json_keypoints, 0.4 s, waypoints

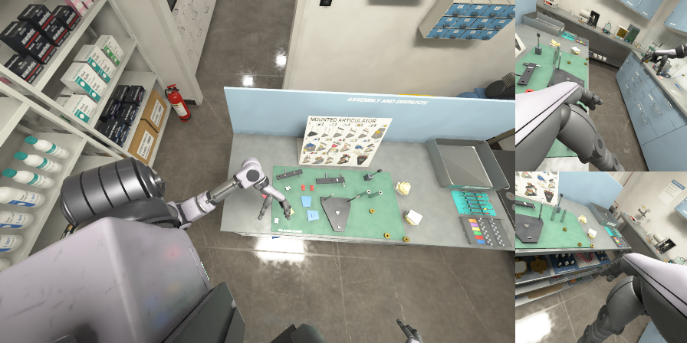R 400 -420 249, 0 -1 -100, 100 0 0, 96, tips 15 -12 123, 26 105 124, 5 106 125, -11 40 66, -27 38 59. L 298 94 244, -50 -67 -55, -86 47 21, 96, tips 15 12 123, 26 -105 124, 5 -106 125, -16 -106 122, -40 -102 103. Base. Head 58 68. Camera 190 49 960, 20 32 -93, 85 -53 0
{"right": {"points": [400.0, -418.9, 368.8, 342.1, -419.7, 248.8, 458.1, -419.3, 248.9], "thumb": [15.0, -12.3, 123.0], "index": [25.9, 105.5, 124.4], "middle": [5.0, 106.4, 125.3], "ring": [-11.3, 40.0, 66.5], "little": [-27.1, 37.7, 59.5]}, "left": {"points": [357.9, 173.9, 310.4, 248.1, 120.9, 256.6, 347.6, 66.5, 232.2], "thumb": [15.0, 12.0, 123.1], "index": [25.9, -105.5, 124.4], "middle": [5.0, -106.2, 125.3], "ring": [-16.1, -106.3, 121.7], "little": [-39.7, -102.0, 103.2]}, "base": [0.0, 0.0, 0.000], "head": [1.013, 1.182]}

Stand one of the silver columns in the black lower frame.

{"right": {"points": [399.7, -419.5, 369.2, 342.1, -420.0, 249.0, 458.1, -419.6, 249.4], "thumb": [15.0, -12.0, 123.1], "index": [25.9, 105.4, 124.4], "middle": [5.0, 106.3, 125.3], "ring": [-11.2, 40.0, 66.4], "little": [-26.9, 37.6, 59.6]}, "left": {"points": [358.1, 173.3, 310.2, 248.2, 120.5, 256.4, 347.6, 65.9, 232.0], "index": [25.9, -105.4, 124.4]}, "base": [8.9, -53.6, 0.256]}
